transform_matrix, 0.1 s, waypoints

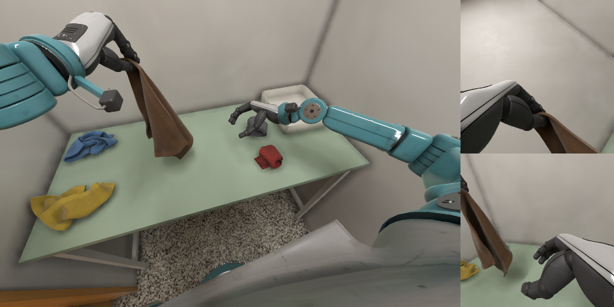R 499 -200 985, 1 82 -57, 100 5 9, 52, tips 15 13 124, 21 81 126, 4 80 125. L 555 26 1203, 63 -32 -70, -63 32 -71, 0, tips 14 -38 125, 21 -50 126, 5 -51 126. Base. Head -22 52. Camera 137 -28 1357, 57 -23 -79, -38 -93 0
right matrix: -0.096 0.995 0.011 0.499 0.567 0.046 0.822 -0.200 0.818 0.085 -0.569 0.985; gripper: 0.052; thumb: 0.015 0.013 0.124; index: 0.021 0.081 0.126; middle: 0.004 0.080 0.125
left matrix: -0.451 -0.627 0.635 0.555 -0.892 0.318 -0.320 0.026 -0.002 -0.711 -0.704 1.203; gripper: 0.000; thumb: 0.014 -0.038 0.125; index: 0.021 -0.050 0.126; middle: 0.005 -0.051 0.126
base: 0.000 0.000 0.000
head: -0.385 0.908

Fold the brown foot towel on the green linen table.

right matrix: -0.075 0.997 0.029 0.501 0.543 0.016 0.840 -0.169 0.837 0.079 -0.542 0.985; gripper: 0.036; thumb: 0.015 0.020 0.124; index: 0.021 0.071 0.126; middle: 0.004 0.071 0.125
left matrix: -0.450 -0.635 0.628 0.555 -0.893 0.319 -0.317 0.027 0.000 -0.703 -0.711 1.203; thumb: 0.017 -0.062 0.116; index: 0.020 -0.036 0.120; middle: 0.005 -0.044 0.122
head: -0.382 0.908
